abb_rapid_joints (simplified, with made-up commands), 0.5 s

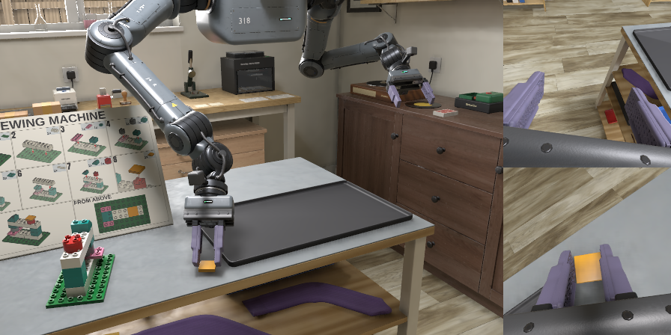R joints 59 48 -100 79 -16 -47 -55, 613 -397 28, 64 -32 -70, -45 -89 0, 31. L joints -43 9 55 135 -66 -6 -146, 295 395 202, 82 -27 -51, -34 -94 -5, 94. Torso joints 656. Base. Camera 1356 -631 471, -86 39 -32, 42 91 -3
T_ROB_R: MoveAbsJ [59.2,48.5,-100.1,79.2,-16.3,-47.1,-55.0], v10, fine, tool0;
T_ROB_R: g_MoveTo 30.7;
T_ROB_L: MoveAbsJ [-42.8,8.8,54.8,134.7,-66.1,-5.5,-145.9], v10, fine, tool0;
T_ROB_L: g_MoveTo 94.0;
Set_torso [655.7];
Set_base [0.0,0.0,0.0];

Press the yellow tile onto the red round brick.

T_ROB_R: MoveAbsJ [65.8,60.1,-98.2,91.1,-23.3,-45.4,-55.4], v200, fine, tool0;
T_ROB_R: g_MoveTo 0.0;
Set_base [0.0,-0.1,0.0];
